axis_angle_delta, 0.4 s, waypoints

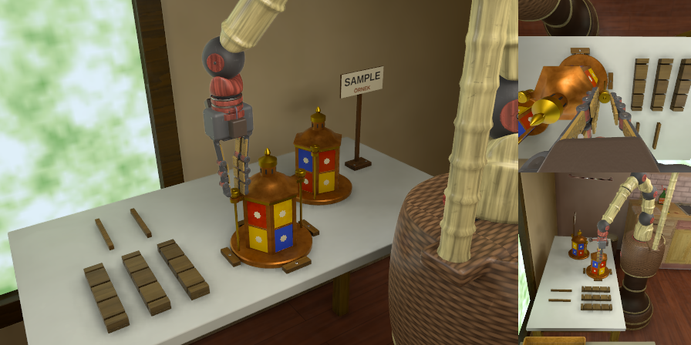R 433 330 968, 0 0 -100, -3 100 0, 22. Base. Camera -402 743 1444, 78 -45 -43, -52 -86 -5

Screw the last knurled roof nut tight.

position: 0.0 0.0 -0.1; rotation: 0.01 0.00 -1.00 52.6; gripper: 1.6
base: 0.0 -0.1 -0.1
